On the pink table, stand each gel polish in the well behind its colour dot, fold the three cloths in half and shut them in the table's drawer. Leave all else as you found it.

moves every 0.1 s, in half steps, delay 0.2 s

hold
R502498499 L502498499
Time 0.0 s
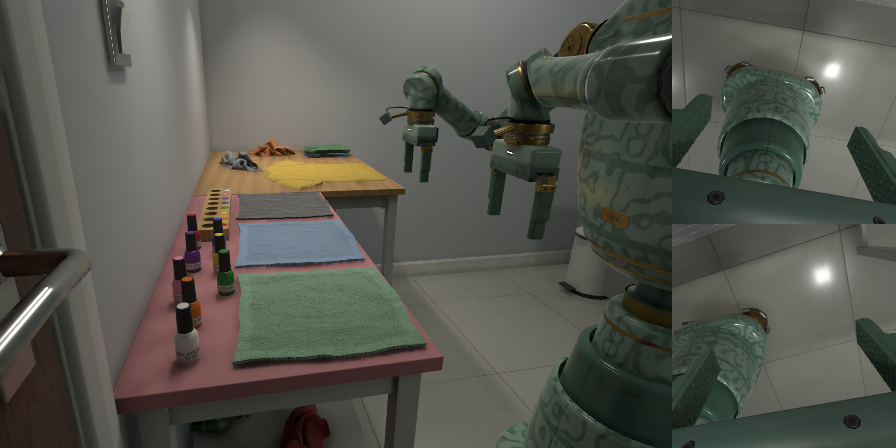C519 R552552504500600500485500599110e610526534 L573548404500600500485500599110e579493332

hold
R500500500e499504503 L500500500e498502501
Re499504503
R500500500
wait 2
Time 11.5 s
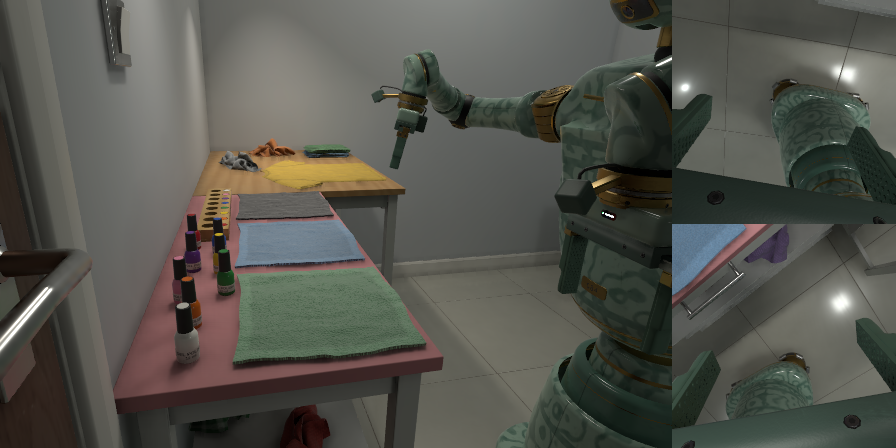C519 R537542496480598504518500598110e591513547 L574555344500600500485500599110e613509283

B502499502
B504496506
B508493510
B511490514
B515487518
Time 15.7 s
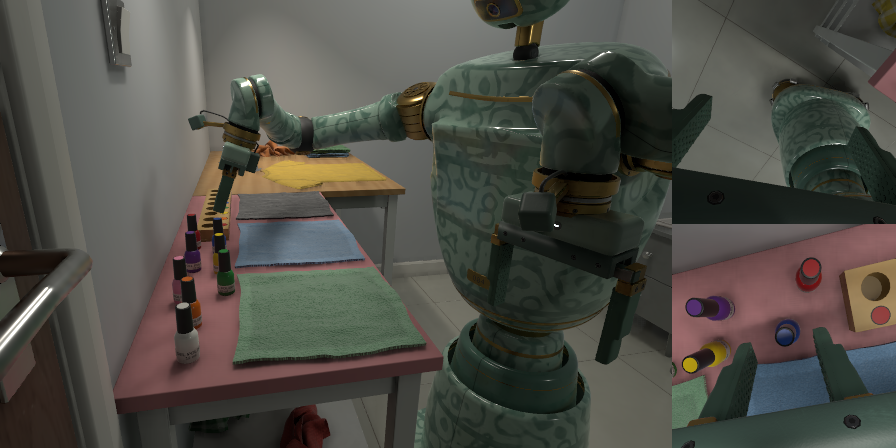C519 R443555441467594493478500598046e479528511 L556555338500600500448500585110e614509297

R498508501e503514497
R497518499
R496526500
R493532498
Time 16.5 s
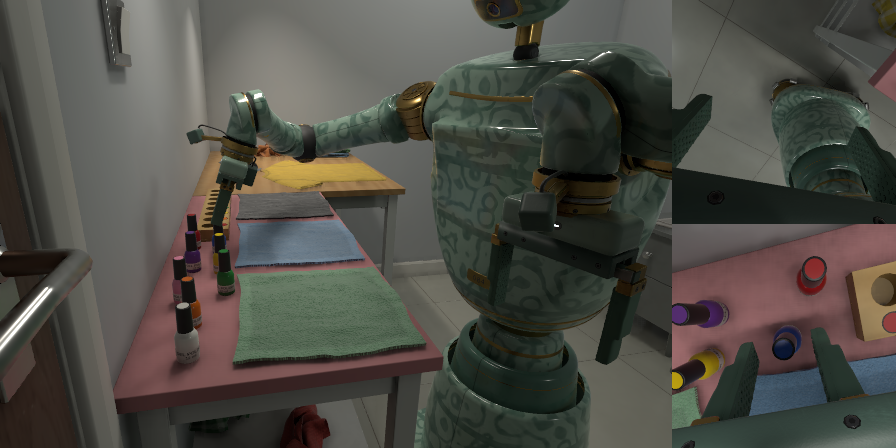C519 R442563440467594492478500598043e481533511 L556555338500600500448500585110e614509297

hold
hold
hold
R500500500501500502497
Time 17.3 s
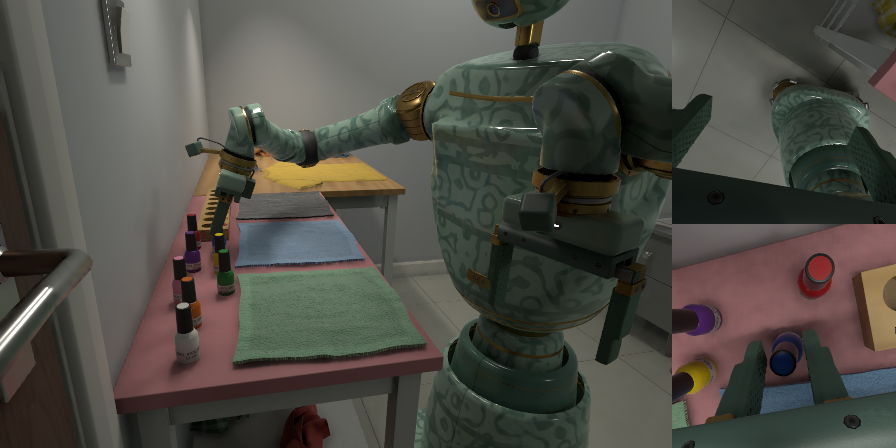C519 R441568440466594493478500598027e482535511 L556555338500600500448500585110e614509297

hold
R502498499500500500497
R503500501
R501500502500500500497
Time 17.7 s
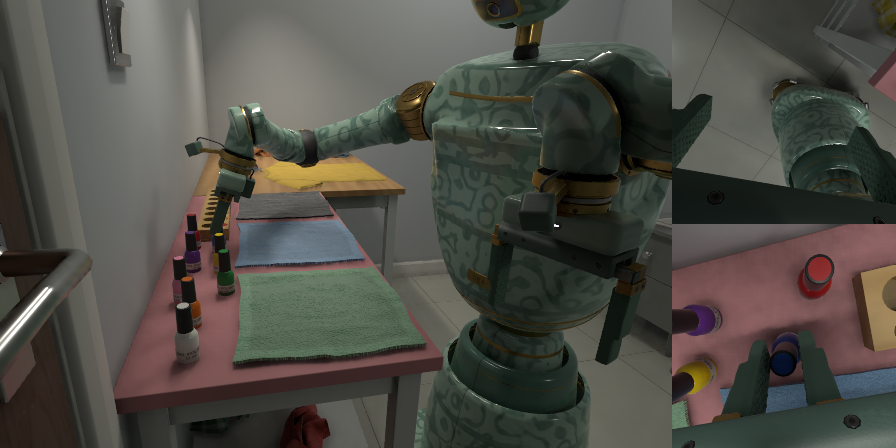C519 R441568440467594493478500598021e482535510 L556555338500600500448500585110e614509297

hold
R500498500500500500497
hold
R501498502500500500497
R501498502500500500497
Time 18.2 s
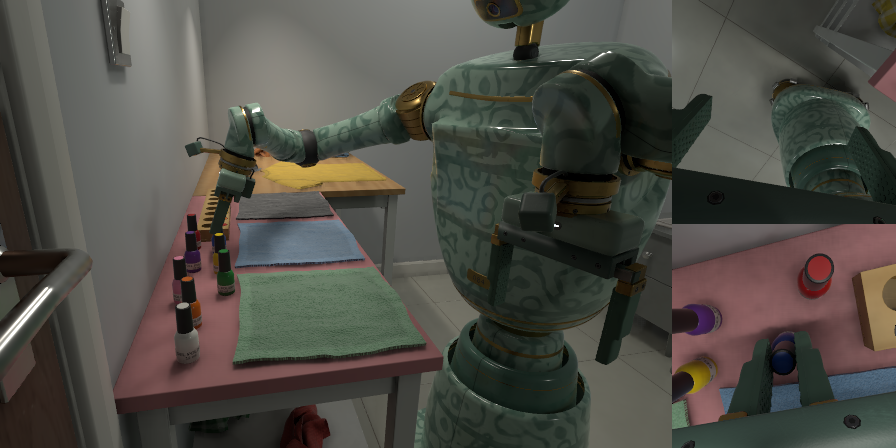C519 R441568440467594493478500598018e482535510 L556555338500600500448500585110e614509297

R502500499500500500497
R502500499500500500497
R500498500500500500497
R501486502500500500497
R501464502500500500497
R498442512500500500497
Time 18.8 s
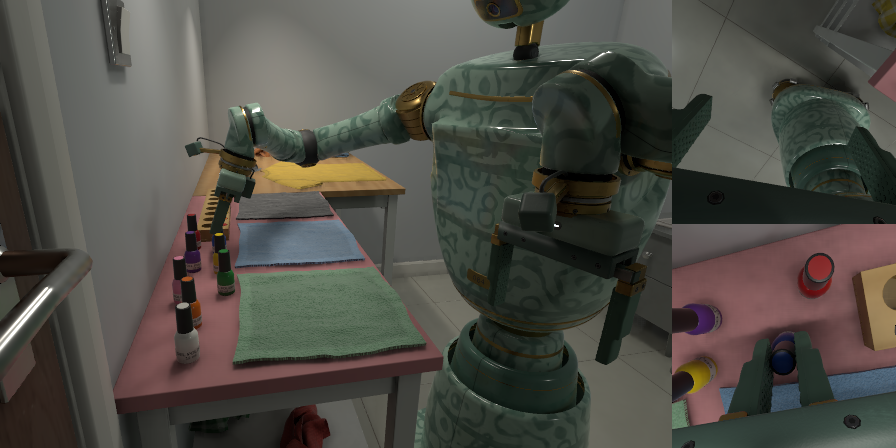C519 R441568440467594493478500598018e481535510 L556555338500600500448500585110e614509297

R491428527500500500497
R484438552500500500497
R475466579500500500497
R470488594500500500497e536486568
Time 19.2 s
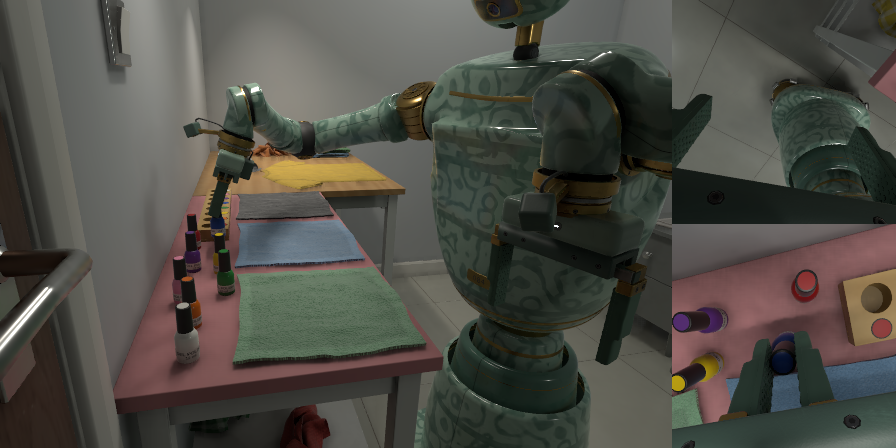C519 R439555444467594493478500598018e481527514 L556555338500600500448500585110e614509297

R467496597500500500497
R467498597500500500497
R467498597501500502497
R467498597501500502497
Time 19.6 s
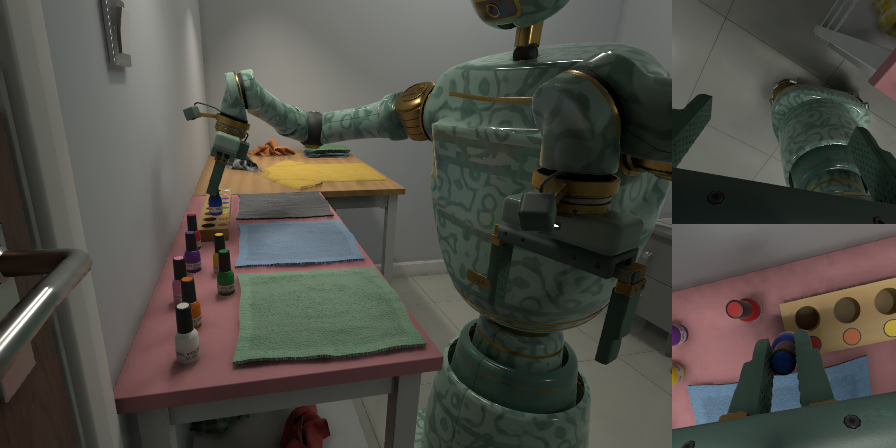C519 R433553464467594492478500598018e489523528 L556555338500600500448500585110e614510297

R467498597501500502497
R469498596500500500497
R469496596500500500497
R469500594501500502497
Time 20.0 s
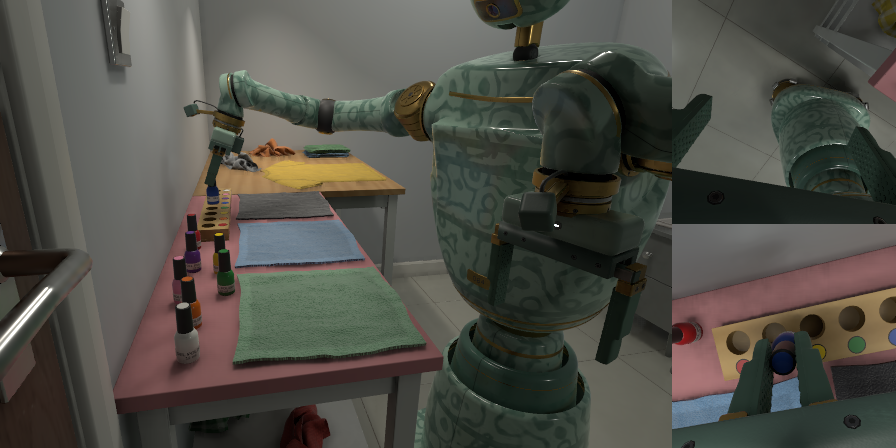C519 R426553485467594492478500598018e498513538 L556555338500600500448500585110e614510297

R469508594501500502497
R476518574500500500497
R488532539500500500497
R496530512
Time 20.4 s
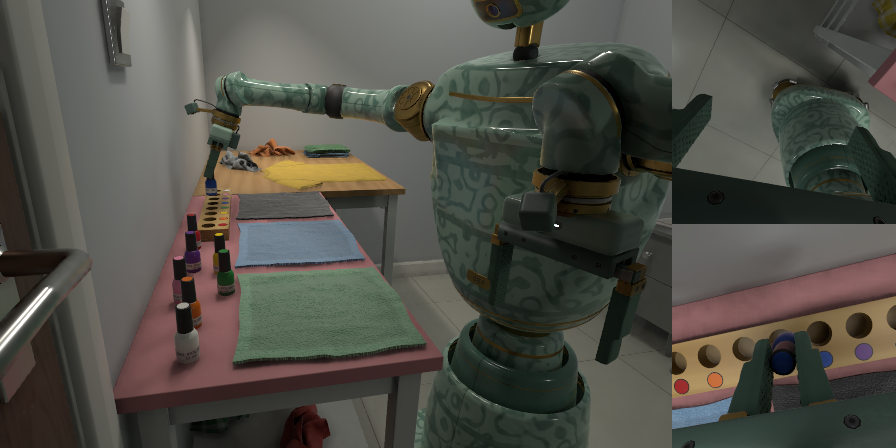C519 R419554505467594492478500598018e503506542 L556555338500600500448500585110e614510297

R501514502
hold
hold
hold
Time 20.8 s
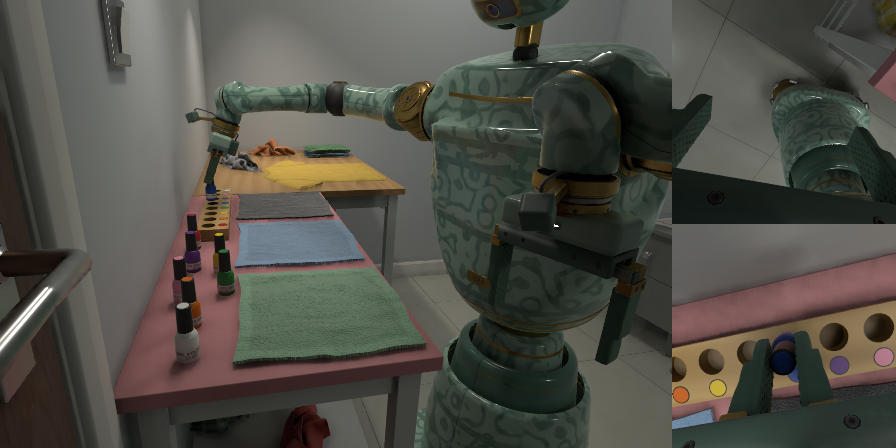C519 R418559508467594492478500598018e503505542 L556555338500600500448500585110e614509297

R502504499
R503510501
R503510501
R503508501
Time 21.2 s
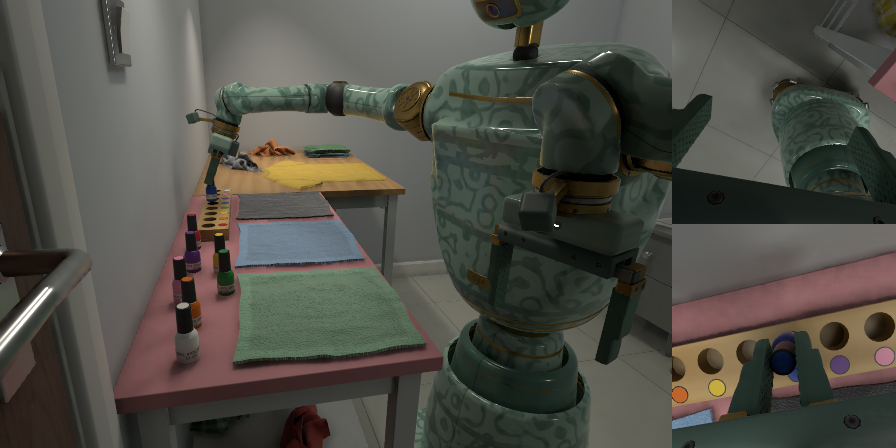C519 R418560508467594492478500598018e503505542 L556555338500600500448500585110e614509297

R503506501
hold
hold
hold
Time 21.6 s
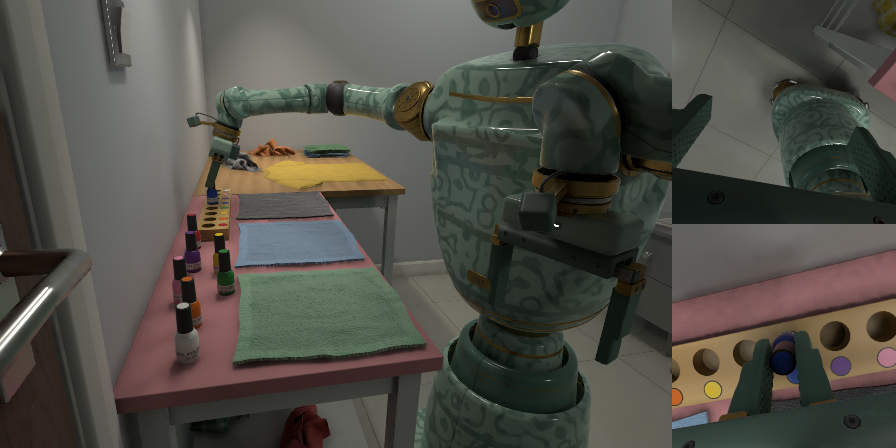C519 R419562508467594492478500598018e503505542 L556555338500600500448500585110e614509297

hold
R501500502
R501504502
R501508502
R500514500
R500518500
R502520499
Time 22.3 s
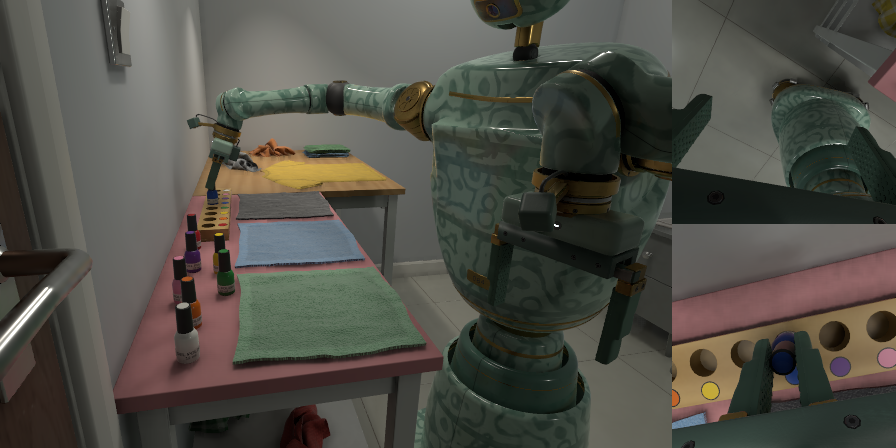C519 R419563509467594492478500598018e503505542 L556555338500600500448500585110e614509297

R502516499
R502510499
hold
hold
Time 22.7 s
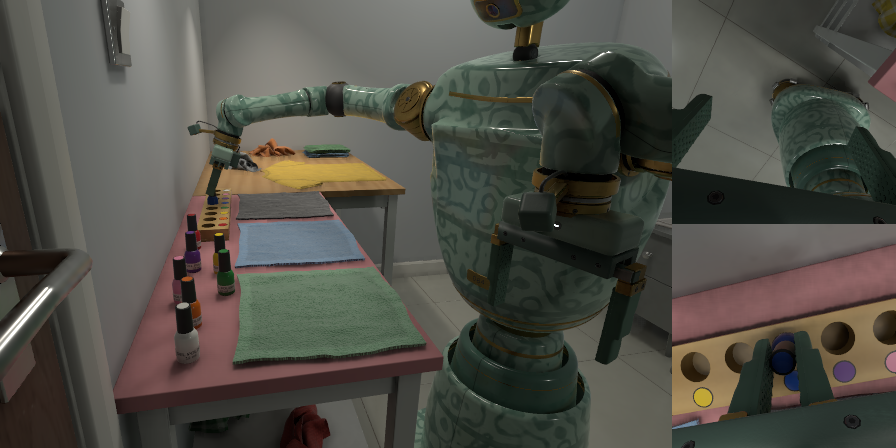C519 R419567509467594492478500598018e503506542 L556555338500600500448500585110e614509297

R500504500500500500510
R500502500
hold
hold
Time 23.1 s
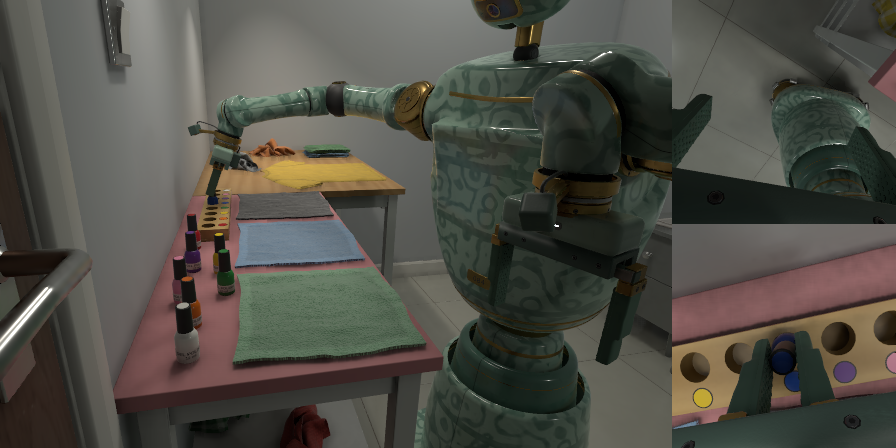C519 R419568509466594492478500598028e503506542 L556555338500600500448500585110e614510297

hold
hold
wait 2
R503476501
R502452499
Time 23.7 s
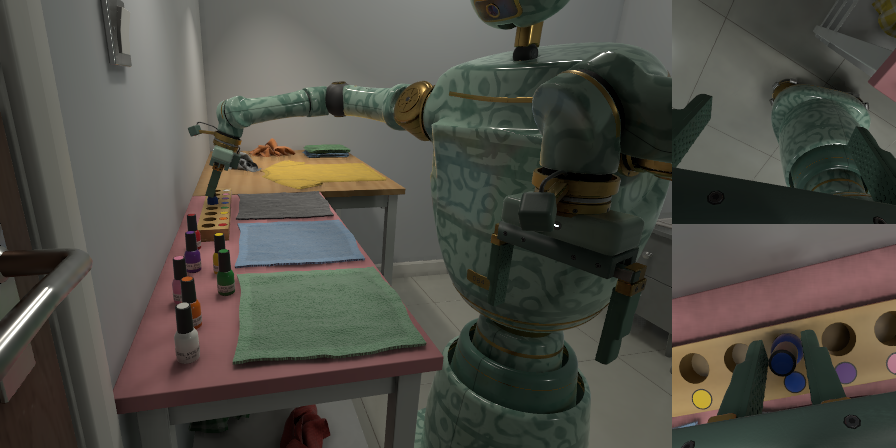C519 R419567508466594492478500598028e503506542 L556555338500600500448500585110e614509297

R505430485
R509426468502498499503
R517450440
R522478416499496498500
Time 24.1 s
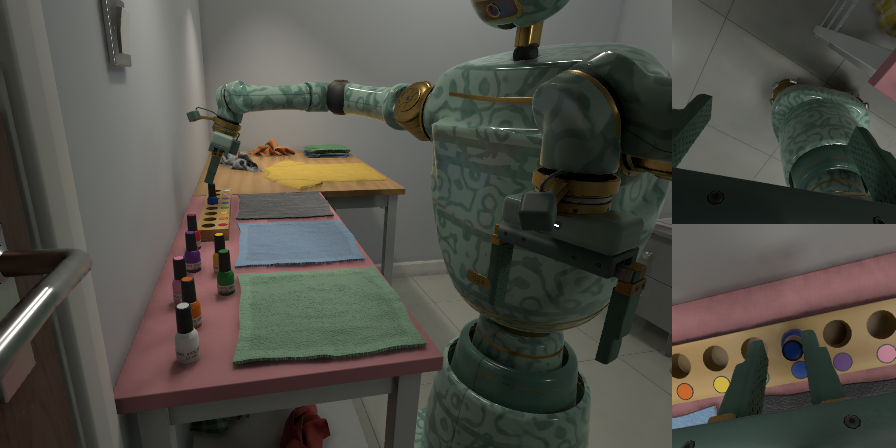C519 R420554505466594492478500597031e503505542 L556555338500600500448500585110e614509297

R524494404
R525498402500496500500
R525500402500496500500
R526500403500496500503
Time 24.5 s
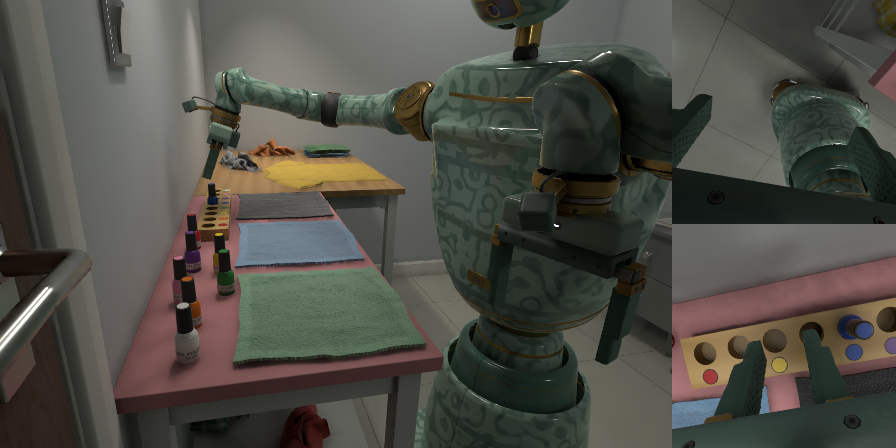C519 R424551486467594492475500597031e496516537 L556555338500600500448500585110e614509297

R526500403500496500500
R527500401499494498500
R525500402
R526500403498496501500
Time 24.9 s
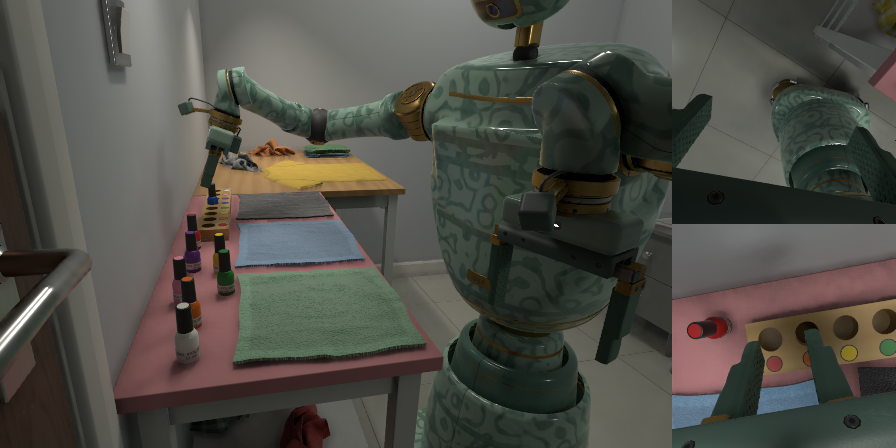C519 R429551467467594491473499596034e489523528 L556555338500600500448500585110e614509297

R526500403498496501500
R526500403500494500503
R525498402
R525498402499496498500
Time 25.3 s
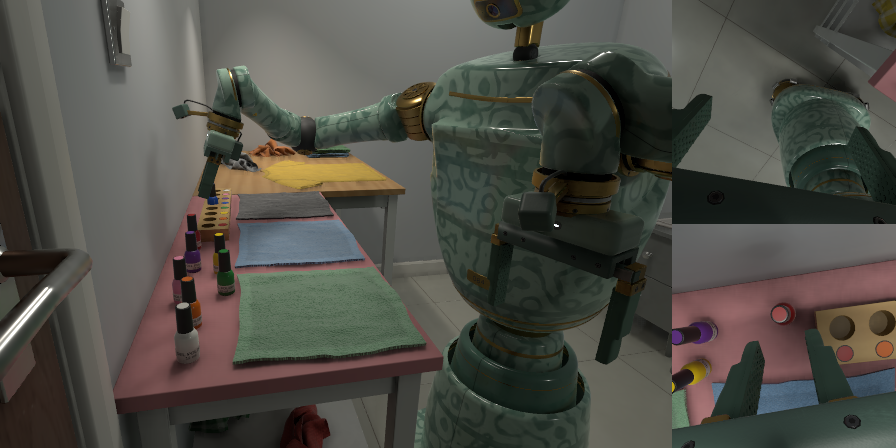C519 R435551443467594490469499595037e479528510 L556555338500600500448500585110e614509297

R526498403497496499500
R526500403498494501503e482506417
R526500403e487506413
R525498402500496500500e491500411
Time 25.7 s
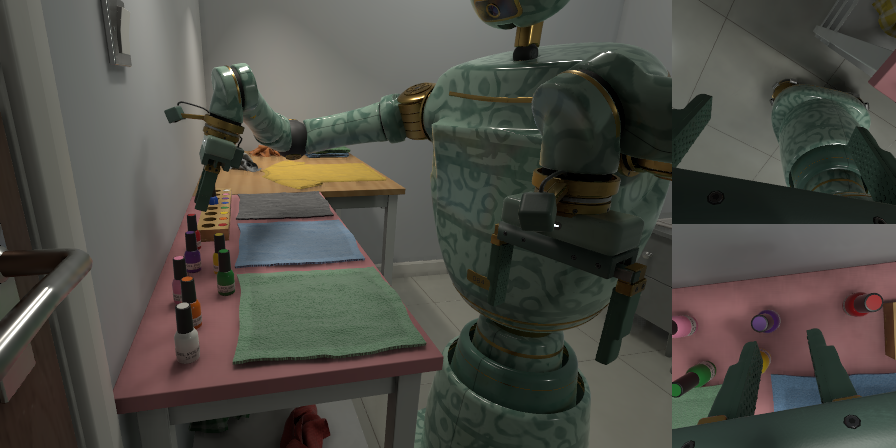C519 R439551424468594489466500594040e474528497 L556555338500600500448500585110e614509297

R525498402500494500500e497498411
R526498403e501498411
R526498403497496499500e508498411
R525500402497496499503
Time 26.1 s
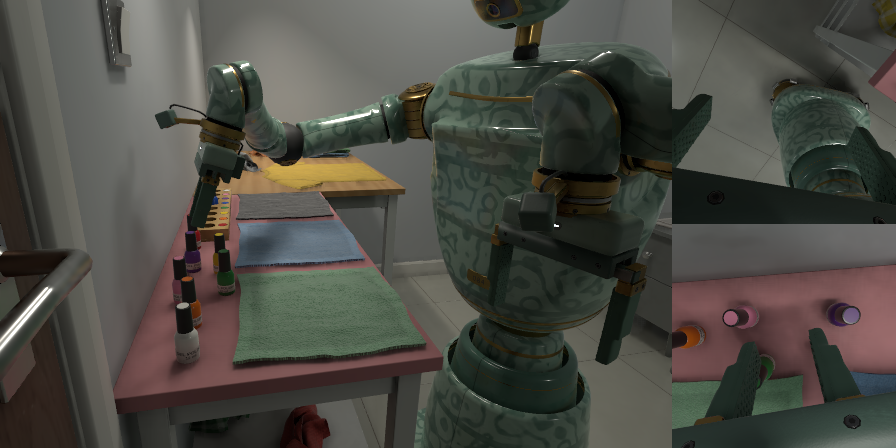C519 R445551400468594488463499593040e472528473 L556555338500600500448500585110e614509297

R525496402498494501500
R526498403
R525498402498496501500
R524500402498494501500
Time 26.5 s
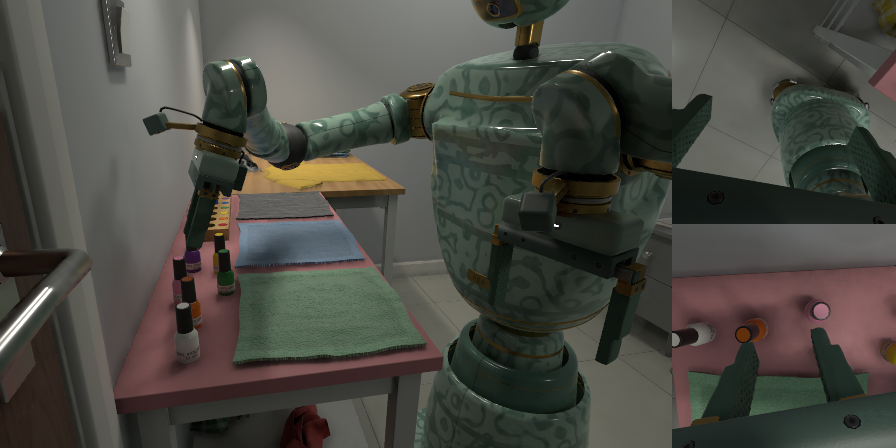C519 R451551379469594487460499592043e476526453 L556555338500600500448500585110e614509297

R522504403
R518514411498496501497
R506526444498496501497
R493534477498498501497
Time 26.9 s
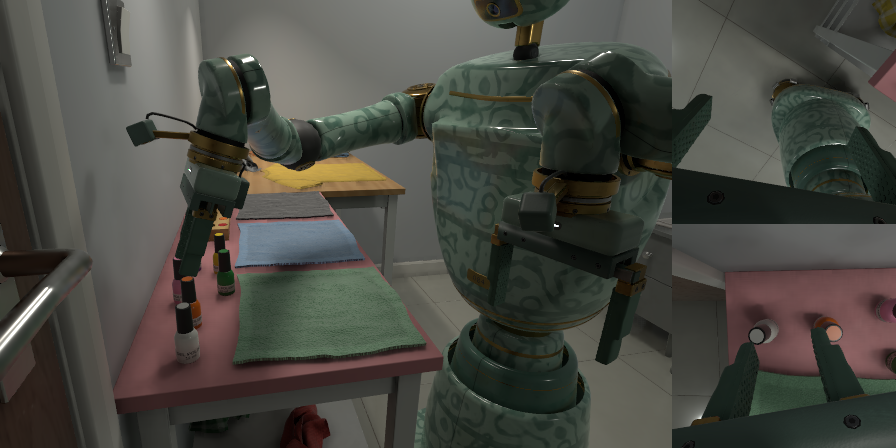C519 R455552358469594486457499590042e485522434 L556555338500600500448500585110e614509297

R490524497498500501497
R496508501
hold
hold
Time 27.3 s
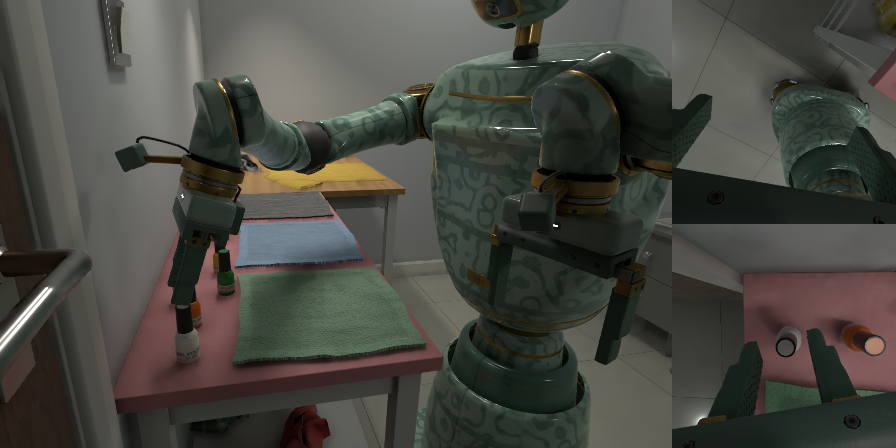C519 R454557355469594486457500590037e487524432 L556555338500600500448500585110e614509297

hold
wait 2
R500510500
R500524500500500500497
R500536500
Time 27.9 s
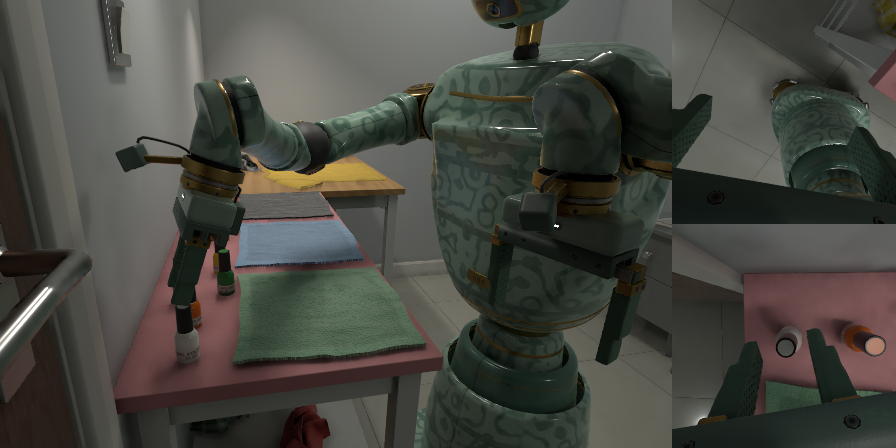C519 R454557355469594485457500590037e487524432 L556555338500600500448500585110e614509297

R500542500
R500536500
R500526500
hold
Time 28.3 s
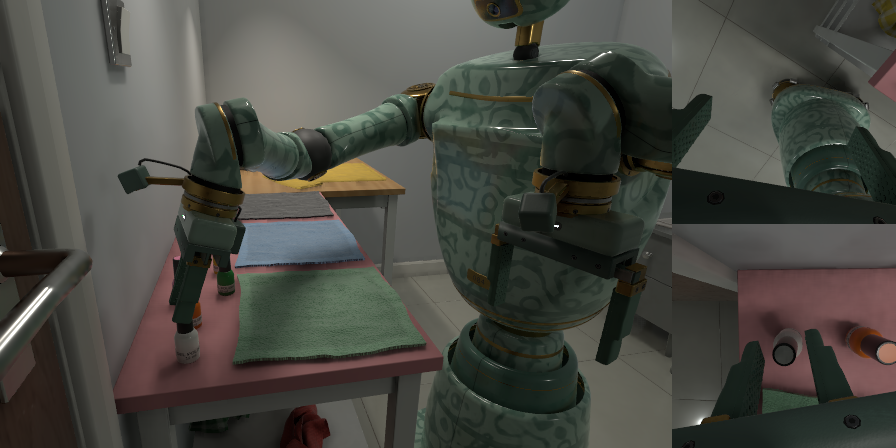C519 R454565355469594486457500590034e488528432 L556555338500600500448500585110e614509297

hold
hold
R501500502
R501500502500500500497
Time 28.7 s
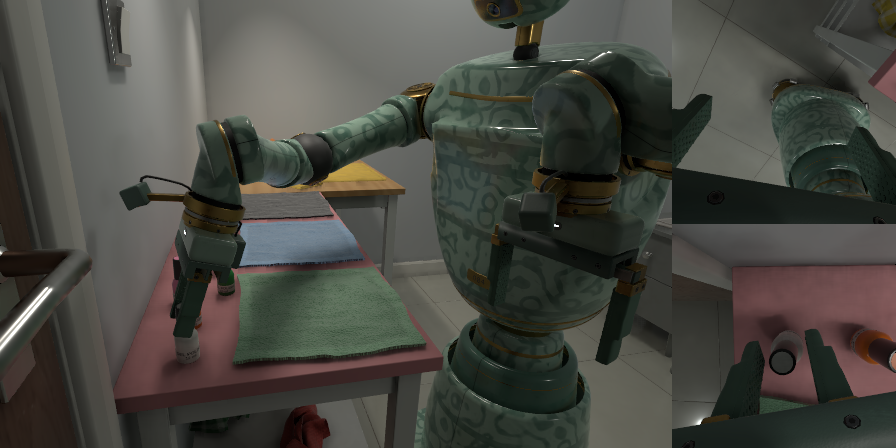C519 R454567355469594485457500590034e488529432 L556555338500600500448500585110e614509297

hold
R500498500500500500497
hold
R502498499500500500497
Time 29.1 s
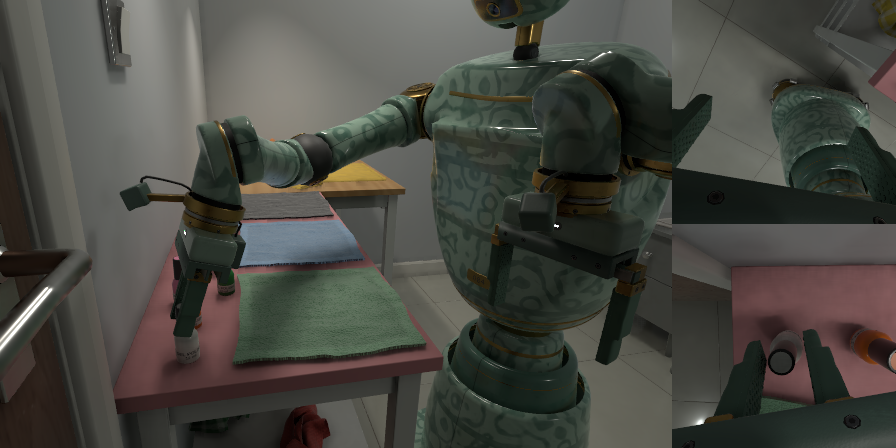C519 R454567355469594485457500590028e488529432 L556555338500600500448500585110e614509297

hold
R501498502498500501497
hold
R501500502500500500497
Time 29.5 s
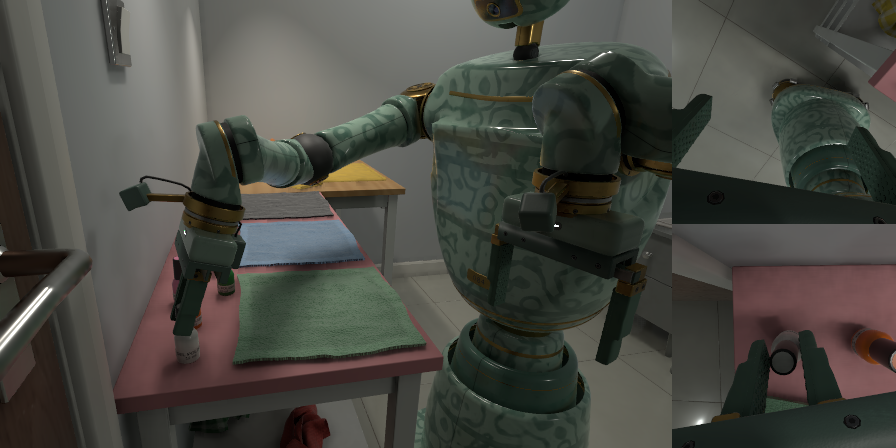C519 R454567355469594485457500590022e488529433 L556555338500600500448500585110e614509297

hold
R500498500500500500497
hold
R501498502500500500497
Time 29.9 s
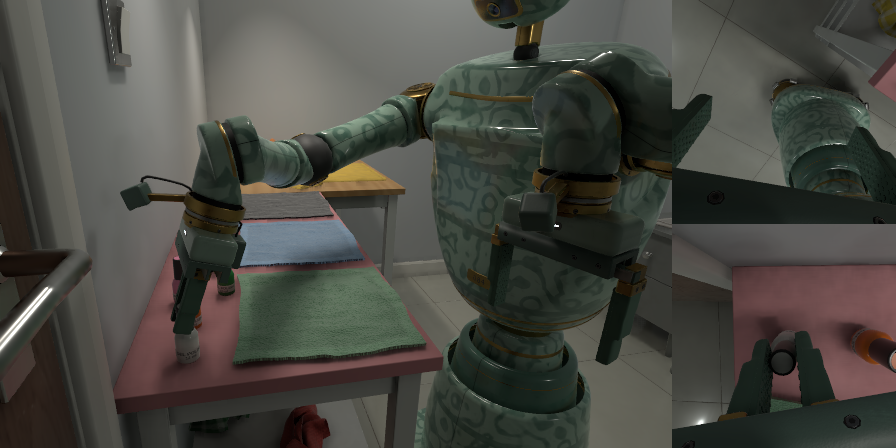C519 R454567355469594485457500590019e488529433 L556555338500600500448500585110e614509297

R503498501500500500497
R501498502500500500497
R500500500500500500497
R500500500500500500497
hold
R503494501500500500497
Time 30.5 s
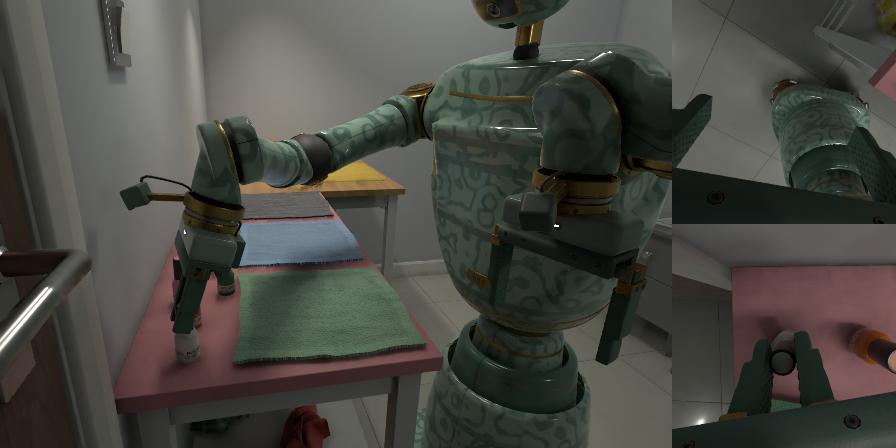C519 R454567355469594485457500590018e488529433 L556555338500600500448500585110e614509297

R503476501500500500497
R500450500500500500497
R500424500500500500497
R500408504500500500497
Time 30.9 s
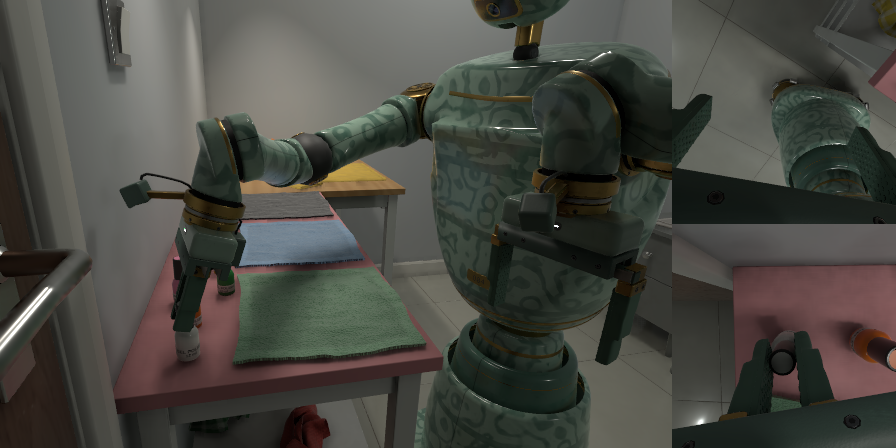C519 R454566355469594485457500590018e488528432 L556555338500600500448500585110e614509297

R496414523500500500497
R491432547500502500497
R482462574500504500497
R479486592500504500497
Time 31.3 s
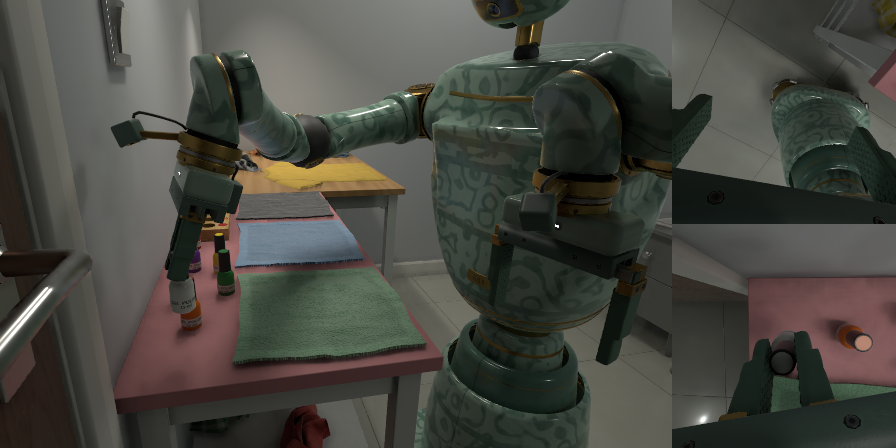C519 R454547358469594485457500590018e484519434 L556555338500600500448500585110e614509297

R478500601502504499497
R477500604502502499497
R479502603502504499497
R478502601501504497497
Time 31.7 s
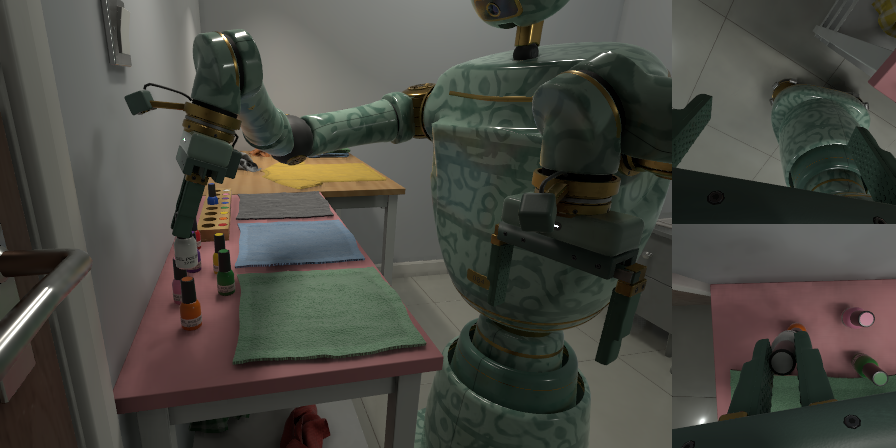C519 R449543377468594486459500591018e475523453 L556555338500600500448500585110e614509297

R478502601501504497497e482510591
R478500601502504499497e491510590
R477500599502504499500
R478500601
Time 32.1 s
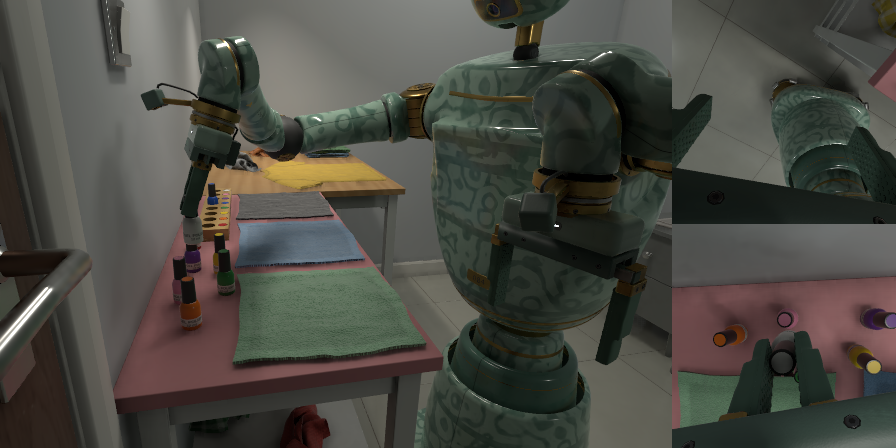C519 R445543396469594486461501592018e472524468 L556555338500600500448500585110e614509297

R478502601500504500497
R478502601500504500497e511506586
R479500599502504499497e515506580
R479500599502504499497e520504576
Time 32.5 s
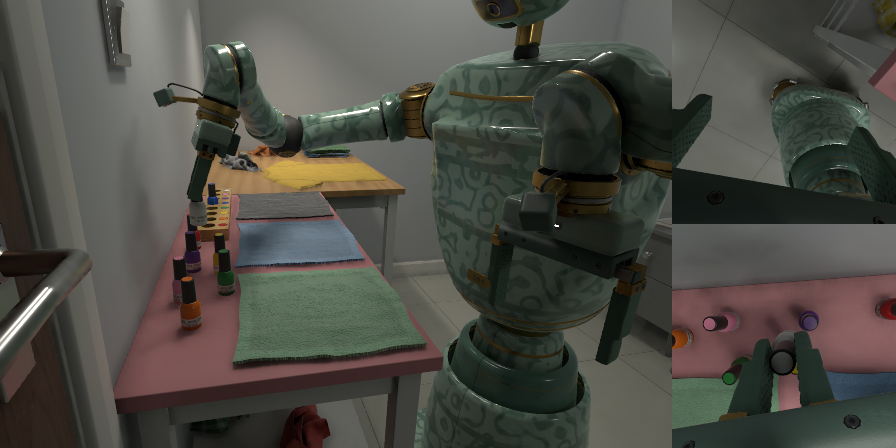C519 R439544420468594487464501593018e473526492 L556555338500600500448500585110e614509297

R477498599
R477498599500504500497
R477498599500504500497
R479498599502504499497
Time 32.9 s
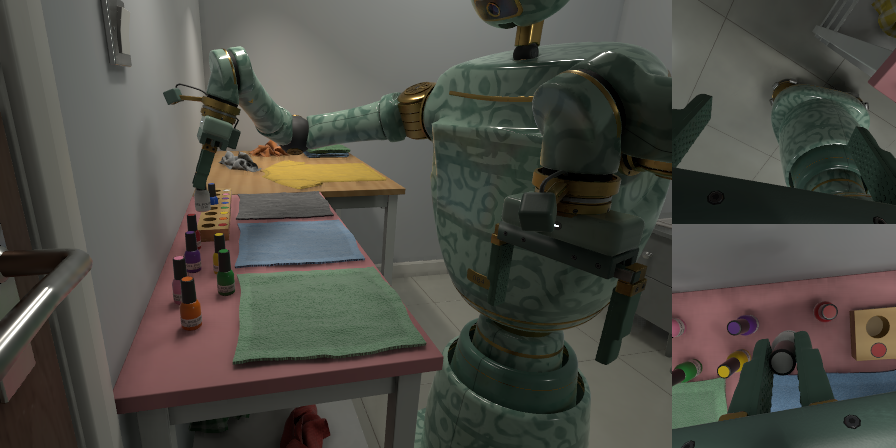C519 R435544438468594488466501594018e476526505 L556555338500600500448500585110e614509297

R478498597502504499497e533492562
R478498597500504500500e536492559
R477498599500504500497
R477498599501504502497
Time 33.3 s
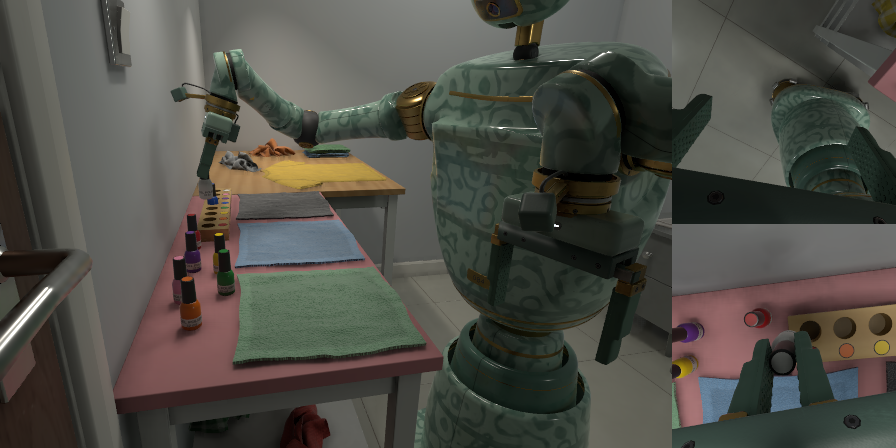C519 R429544462469594489469501595018e486524523 L556555338500600500448500585110e614509297

R476498598503504501497
R478498597502504499497
R478496597500504500500
R478496597500504500497
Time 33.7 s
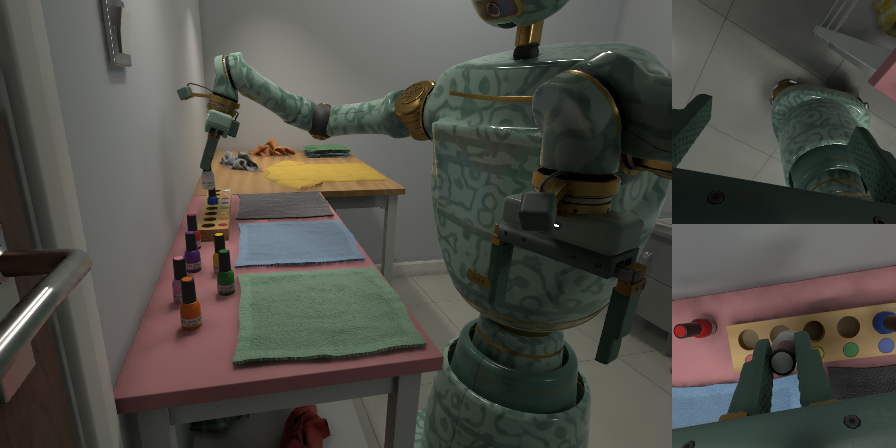C519 R424544484468594490471501596018e494517535 L556555338500600500448500585110e614509297

R478496597500504500497
R476498598501504502497
R476498598501504502497
R478498597500502500497
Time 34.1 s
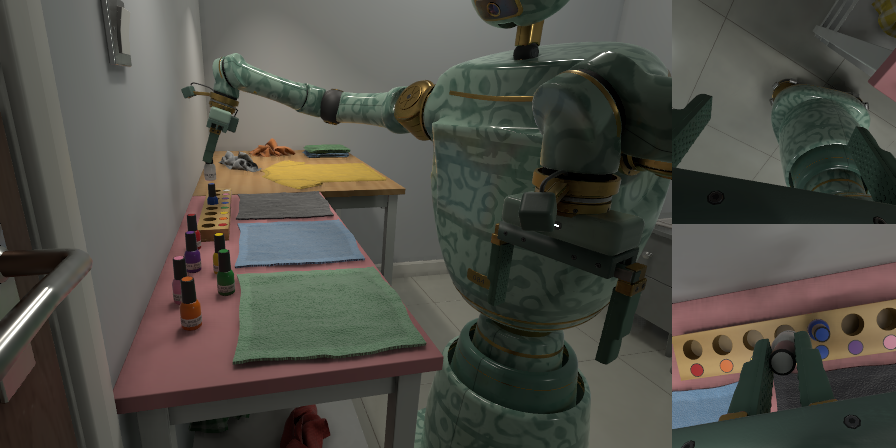C519 R420544505469595490474501597018e502506541 L556555338500600500448500585110e614509297

R477498599502504499497
R476498598
R476504598503504501500
R480516590501504502500
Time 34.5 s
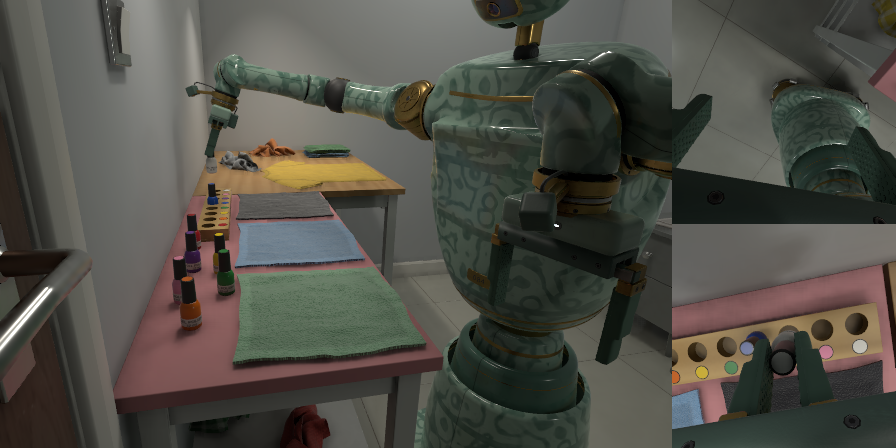C519 R415544527469595491476501597018e502505542 L556555338500600500448500585110e614509297

R487550559
R494578524
R498574505502500499497
R500552500502500499497
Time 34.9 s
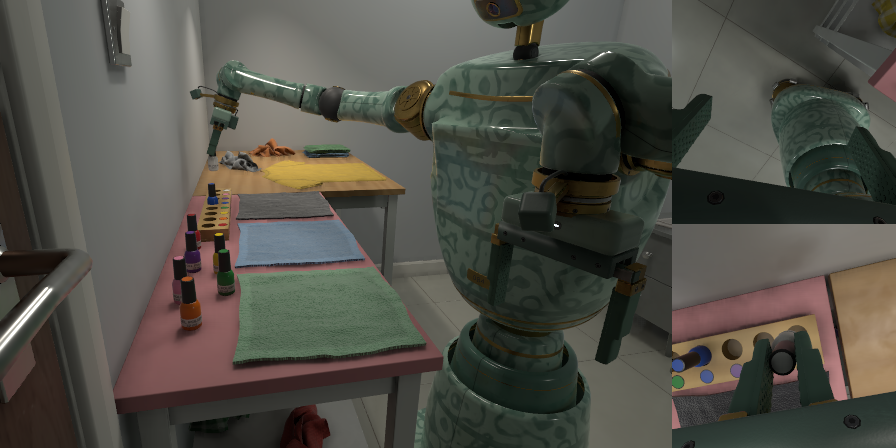C519 R411549542468594491478502598018e500509540 L556555339500600500448500585110e614509297

R501528497
R502508499
hold
hold
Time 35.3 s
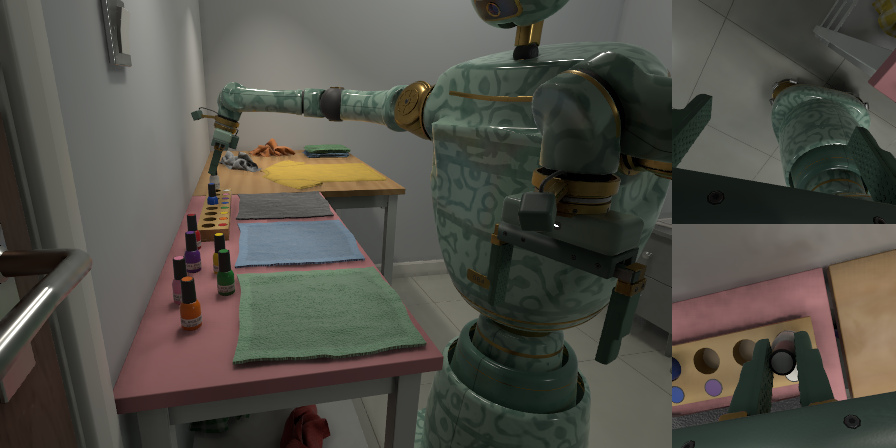C519 R411561543469595493478500598018e501509541 L556555338500600500448500585110e614509297

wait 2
R501504497
R503508497
R504506499
hold
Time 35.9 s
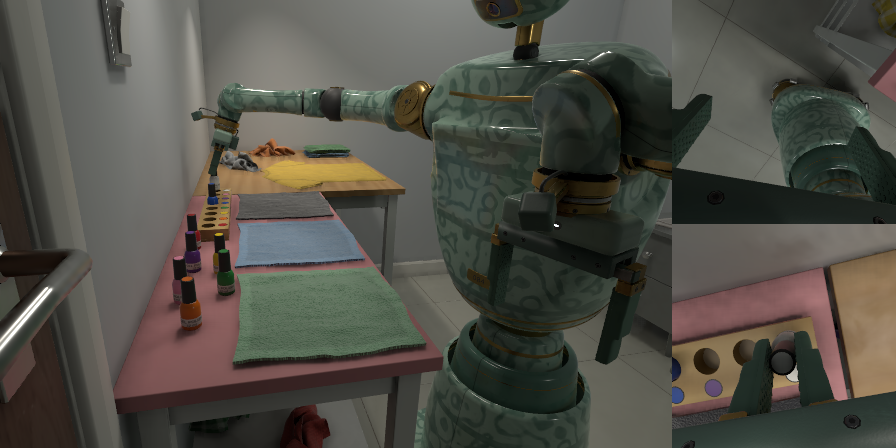C519 R411562542469595492478501598018e501509541 L556555338500600500448500585110e614509297

hold
hold
hold
R498498501
hold
